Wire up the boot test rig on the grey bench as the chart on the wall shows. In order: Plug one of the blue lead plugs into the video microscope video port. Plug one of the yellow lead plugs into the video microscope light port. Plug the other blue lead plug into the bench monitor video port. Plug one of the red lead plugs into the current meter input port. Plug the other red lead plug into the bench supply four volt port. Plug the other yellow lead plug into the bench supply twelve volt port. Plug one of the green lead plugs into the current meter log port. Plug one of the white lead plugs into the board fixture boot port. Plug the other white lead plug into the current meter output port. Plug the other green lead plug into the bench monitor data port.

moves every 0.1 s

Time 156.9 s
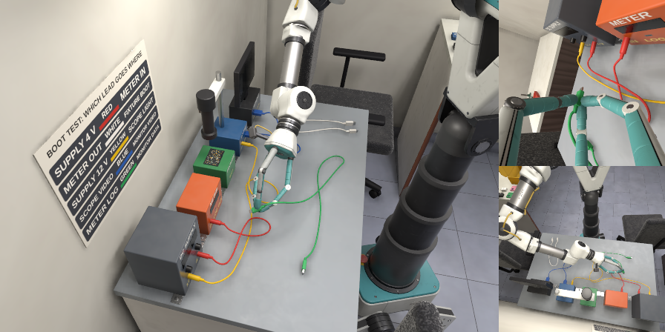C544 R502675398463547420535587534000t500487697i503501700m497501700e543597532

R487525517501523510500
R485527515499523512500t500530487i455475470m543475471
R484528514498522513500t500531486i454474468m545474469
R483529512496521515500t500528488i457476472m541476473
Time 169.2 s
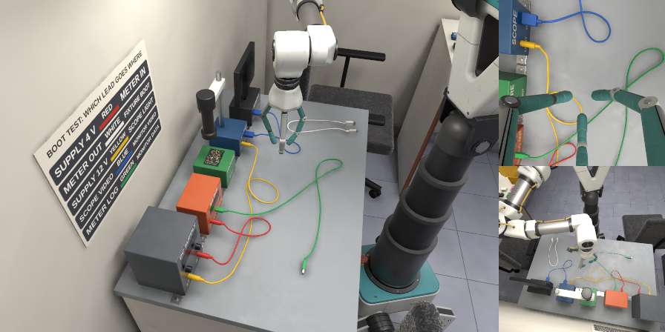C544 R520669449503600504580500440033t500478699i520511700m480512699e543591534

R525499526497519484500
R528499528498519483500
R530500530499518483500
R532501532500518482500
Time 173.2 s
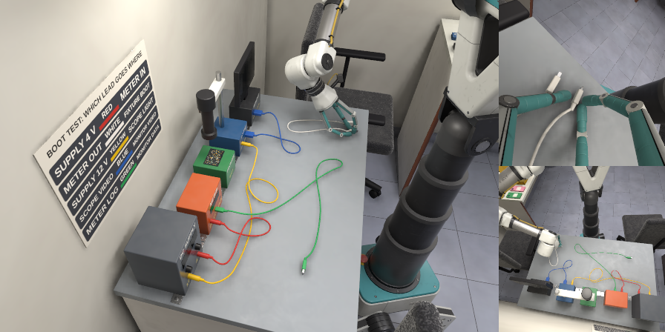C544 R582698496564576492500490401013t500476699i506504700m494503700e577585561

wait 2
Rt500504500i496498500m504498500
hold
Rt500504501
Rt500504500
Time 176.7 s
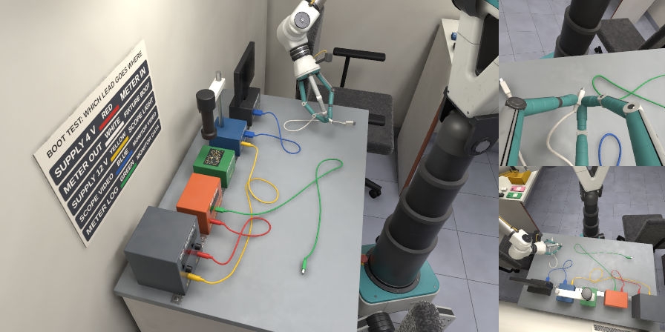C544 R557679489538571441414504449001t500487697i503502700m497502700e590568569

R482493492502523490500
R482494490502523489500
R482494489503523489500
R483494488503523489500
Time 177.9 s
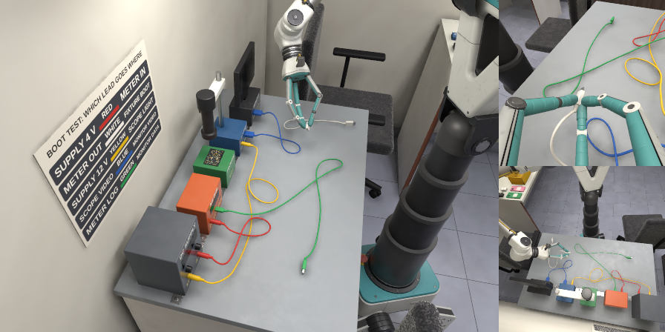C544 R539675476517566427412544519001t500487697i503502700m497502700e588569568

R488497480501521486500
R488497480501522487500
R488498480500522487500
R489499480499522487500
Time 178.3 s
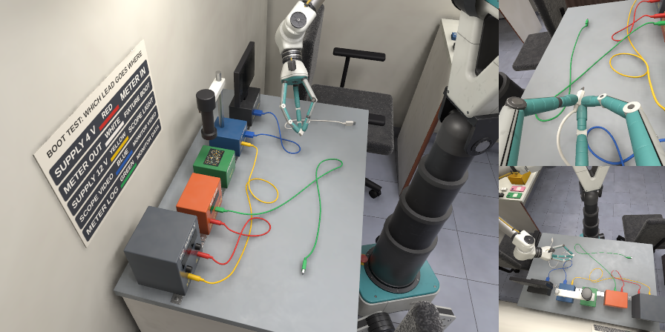C544 R534674470509565424426556539001t500488697i503502700m497502700e587570568

R488499479498522487500
R488500480498522488500
R487500480497522488500
R488501480496522489500
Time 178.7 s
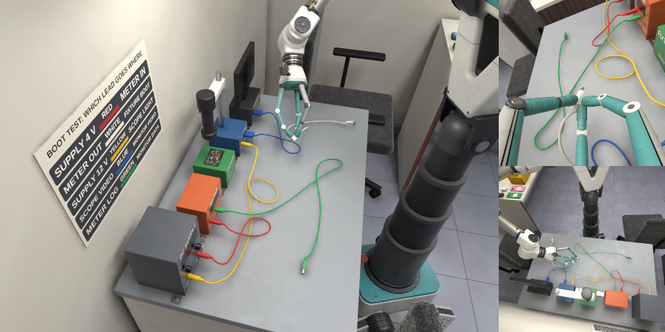C544 R529674464499562422446566553001t500488697i503502700m497502700e586572567

R488502480495523489500
R487503480495523490500
R487504480494523491500
R486505481493523492500e492508496
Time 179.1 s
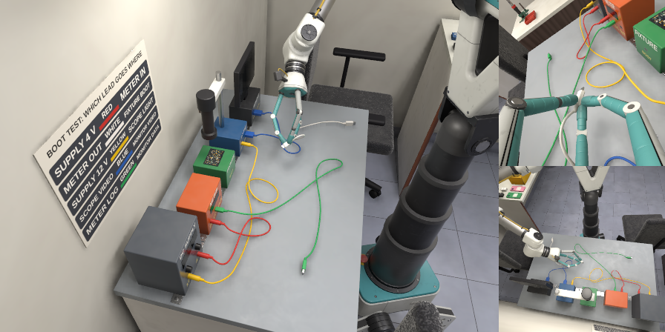C544 R524675458486558420468574559001t500488697i503502700m497502700e584574566

R486506481492523493500
R485506482491523494500
R486507481491523494500
R486508482490523495500
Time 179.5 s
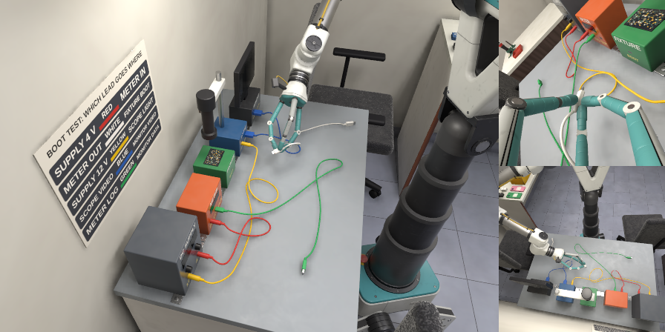C544 R518678453470552420489582557001t500488697i503502700m497502700e581578565

R486509482490522496500
R486510483489521497500
R485510483489521498500e510539493
R485511483488522499500e511542491
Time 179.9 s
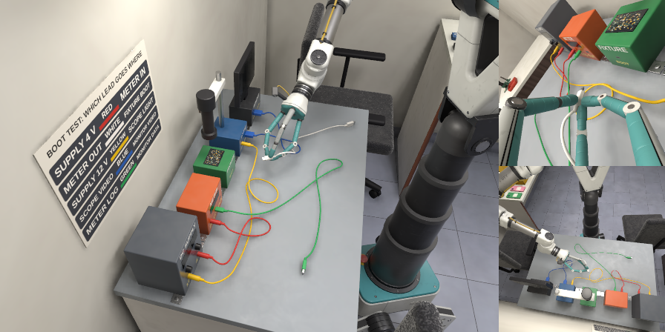C544 R512681449453543423504588547001t500488697i503502700m497502700e581587563

R484512483487522499500
R483513483487522500500
R482515485487522501500
R481517488487522502500t500528488i459476473m540477474
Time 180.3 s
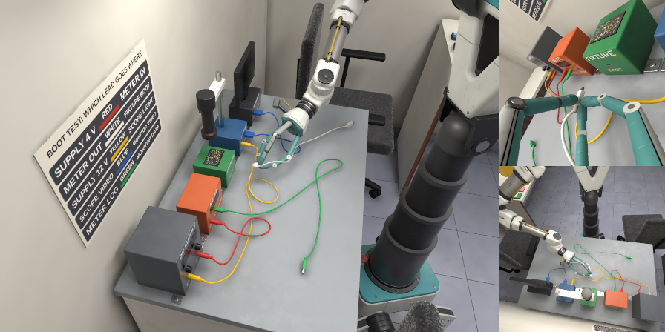C544 R505685444436533431514594532001t500488697i503502700m497502700e583601558

R480519493486522502500
R479520497487520502500t500526489i461478475m538478476
R479518501490516502500t500527489i461477475
R481514503493512502500t500526489
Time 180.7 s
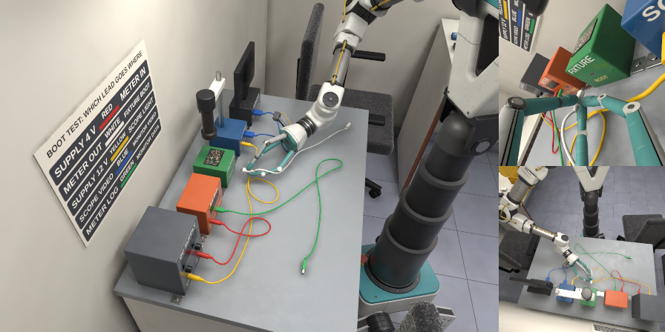C544 R497691444422523442517597516001t500488697i503502700m497502700e587616551

hold
R494503501
hold
hold
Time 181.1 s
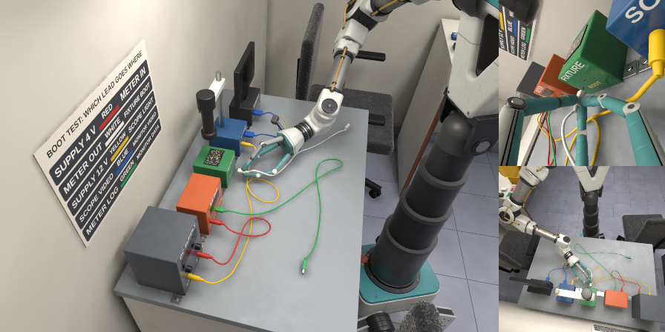C544 R494693445419521445517598512001t500488697i503502700m497502700e588620548

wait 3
R498499500500500501500
R495500500500499503500
R493500501
R493500501500499503500
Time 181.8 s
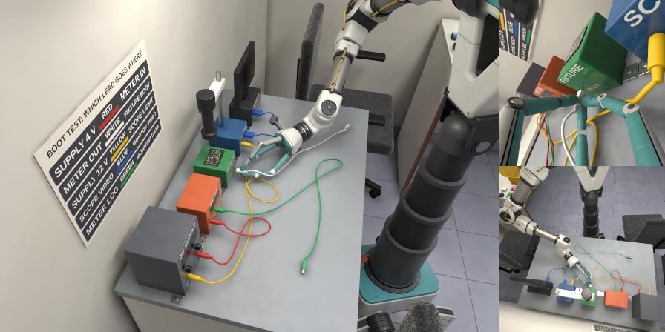C544 R493693445419520444515598513001t500488697i503502700m497502700e588621547

hold
hold
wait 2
R500498500
R499498500
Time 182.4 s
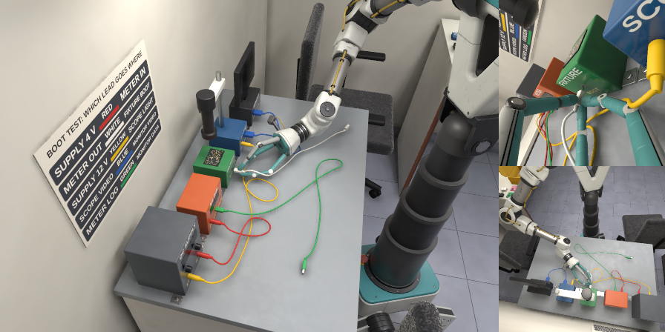C544 R491693446419518444514598513001t500488697i503502700m497502700e588621547

R497497501502500500500
R495497501503500499500
R495496501506500499500
R495496500506500498500t500528488i459476473m540477474
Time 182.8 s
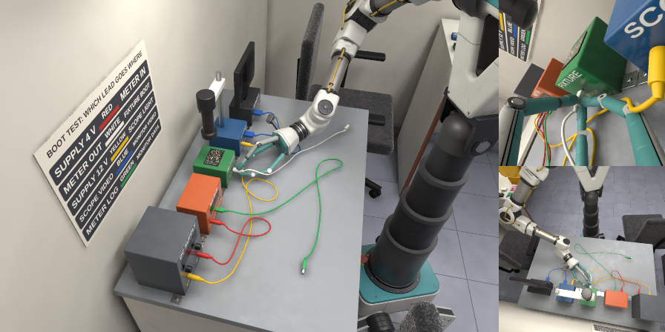C544 R490693446419520444514598515001t500488697i503502700m497502700e587620547

R495496501504500499500t500532485i455474468m545474469
R495498501500500500500t500536482i451471463m549472464
Rt500537481i449470461m551470461
R496498500498501501500t500536482m551470462
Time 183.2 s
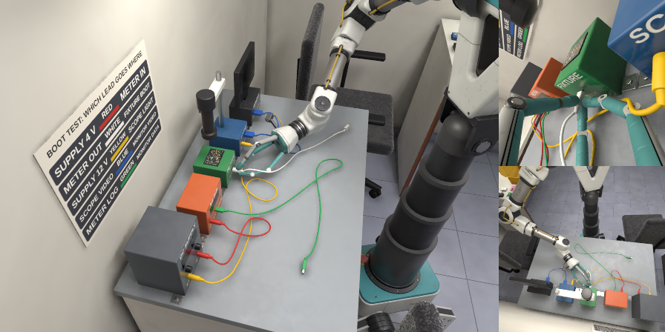C544 R490693446420522445515597517000t500490696i503503700m497503700e586619548

R497498500
hold
hold
hold
R495497500500500501500
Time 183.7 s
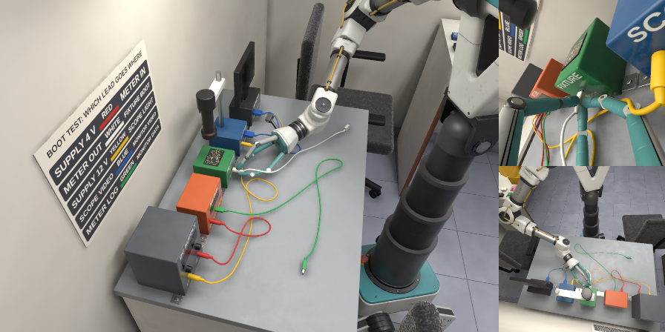C544 R490693446419522445515597516000t500490696i502504700m496503700e586620548

R494497501
R492496501503500500500
R492495501506501499500
R491494501507501499500
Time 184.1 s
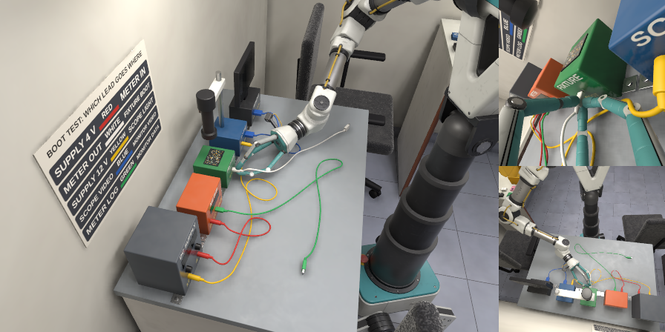C544 R489692447420524445516597520000t500490696i502504700m496503700e585619548

R491495500
R493496500502500500500
R493496501500500501500
R493497501499500501500
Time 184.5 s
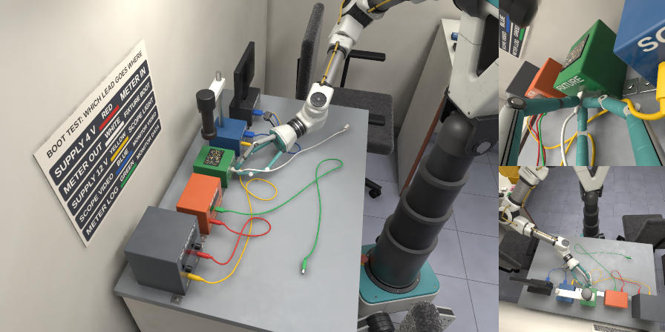C544 R489692447420526446516596522000t500490696i502504700m496503700e584617548

hold
hold
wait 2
R496497500499501501500
R499498500498501502500
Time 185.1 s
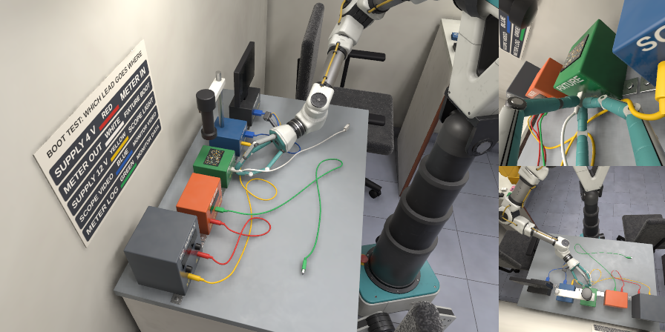C544 R489692447420525445516596521000t500490696i502504700m496503700e584618548

R501499499497501502500
R503499499497500502500
hold
Rt500535483
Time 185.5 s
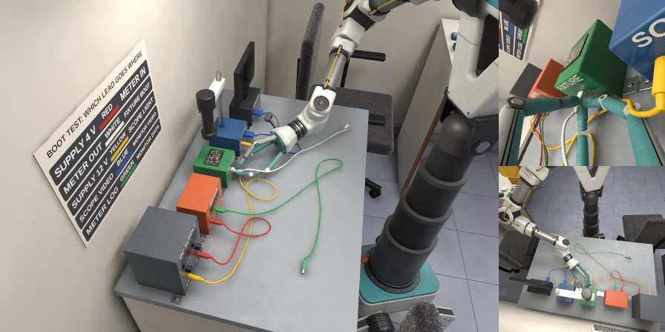C544 R489692446420523445515597518000t500490696i502504700m496503700e586619548

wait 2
Rt500534484i451469462
Rt500524490i464477475m537477475
R502499499t500504499i493493492m508494492
Rt500489503i514506499m487506499
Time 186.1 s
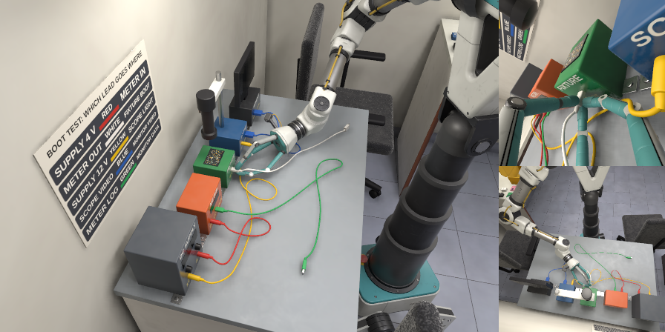C544 R489692446420522445515597518002t500489696i503504700m496504699e586619548

Rt500487503i518508500m484508500
Rt500488503i519508501
Rt500496501i514506501
Ri510504501
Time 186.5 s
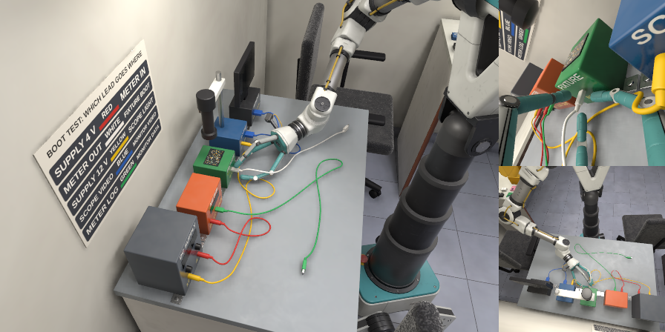C544 R489692446420522445515597518033t500476700i519511698m481511699e586620548

Rt500502500
Rt500501500i508503502
R500500501
R503499500502501500500
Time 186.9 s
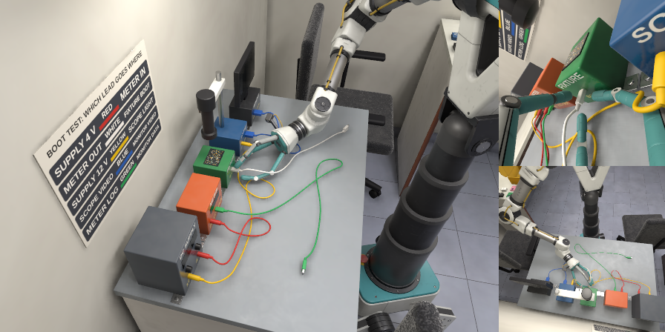C544 R490692446420522445515597518033t500477700i520512698m481511699e586620548

R507499500504501499500i508502503
R510496499510500497500i507502503
R511494500515500496500
R511492501520500495500i500499500
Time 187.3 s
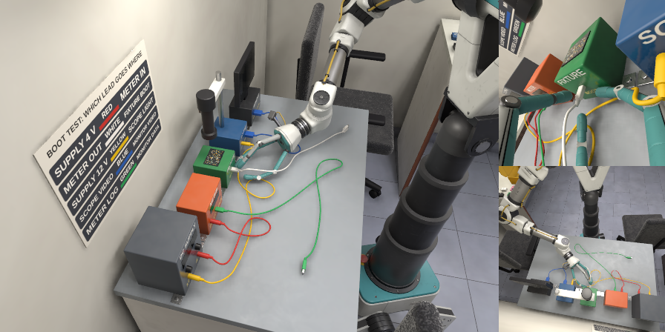C544 R492692447420530448518594528038t500477700i527515701m480511699e584617549

R512490501523500494500i495498499
R512488504524500493500i494496498
R512484505524499493500i496495499
R513478507519494495500i498495499
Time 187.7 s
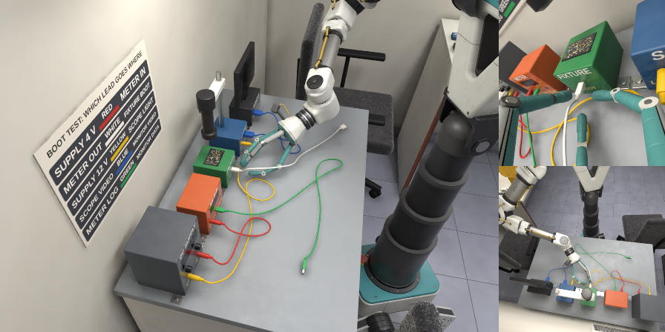C544 R495690449422547458523584550033t500477700i520511700m480511699e577608552

R513472507512489497500e487455517
R515470509506483498500i499500500e493445522
R517472512503479499500i500501500e499442523
R520478515502477499500e508445523
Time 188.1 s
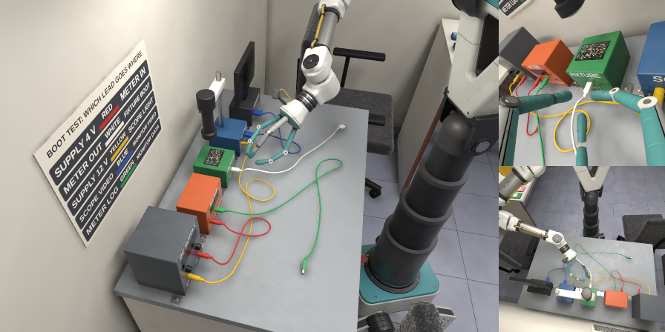C544 R500682451431552449515579560032t500477700i519511699m480511699e573593557

R522483517501475500500e514451521
R523488517501475501500e515459517
R521491517501474502500e516467514
R520493517502474503500
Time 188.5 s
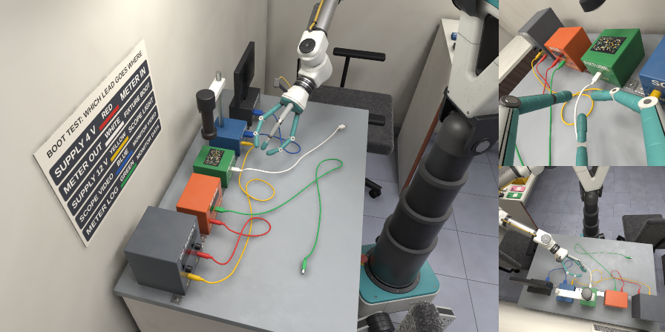C544 R508678456447552433497578562032t500477700i519511699m480511699e577579563

R519494516502475504500
R519495516503475504500
R519495515503475505500
R517494514503475506500
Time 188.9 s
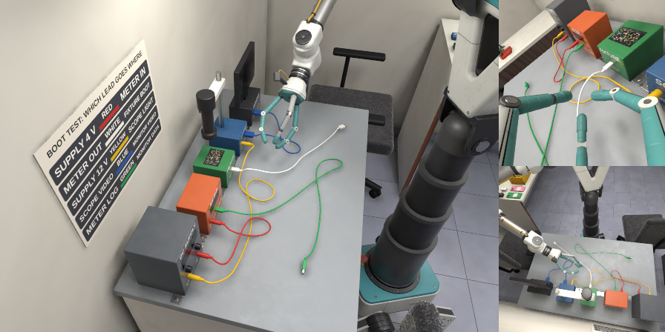C544 R515677461465552422476576561032t500477700i519511699m480511699e583575566

R516494512502475506500
R516495512502475507500
R515495512502476507500
R515495511502476508500
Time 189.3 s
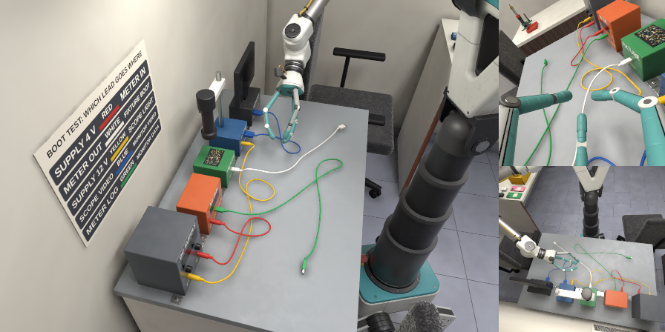C544 R521676465483552416455572553032t500477700i519511699m480511699e585574567

R515496511502476508500
R515496510502476509500
R515496510502476509500
R514496510502476509500
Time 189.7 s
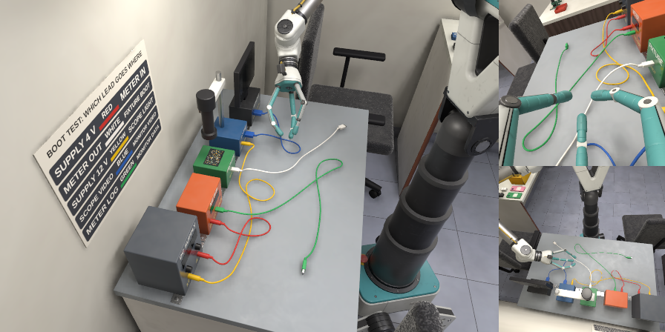C544 R527675468500552415436565540032t500477700i519511699m480511699e584574566

R514496509502476509500
R514496509502476509500
R514496508502476510500
R514496508502477510500
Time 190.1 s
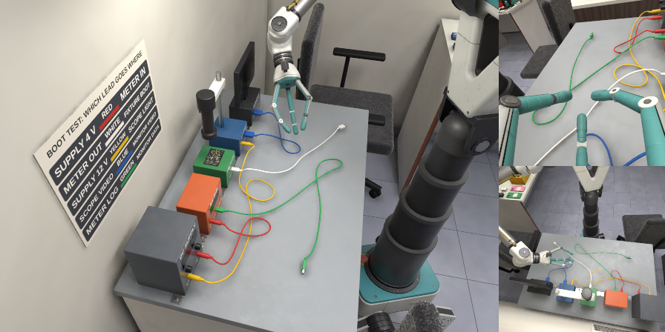C544 R532674472516555418421557522032t500477700i519511699m480511699e582575566

R514496508501477510500
R514496508501477510500
R514496508501476510500
R514496507501476510500
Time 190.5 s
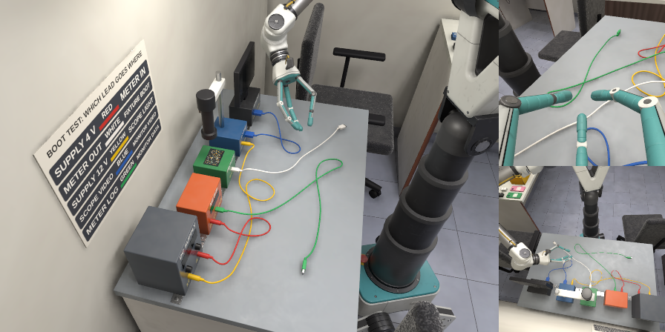C544 R537674475530558425412547501032t500477700i519511699m480511699e581576565

R514496507500476510500
R514496507500476510500
R514497507500476510500
R514497507500476509500
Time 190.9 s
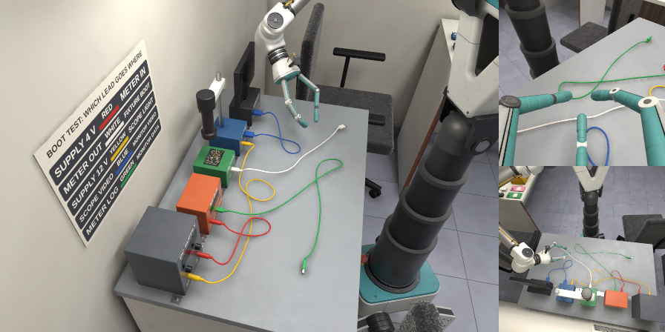C544 R542673478542562434410537478032t500477700i519511699m480511699e579577564

R514497506499476509500
R514496506499476509500
R514496506499476509500
R514497506499476509500
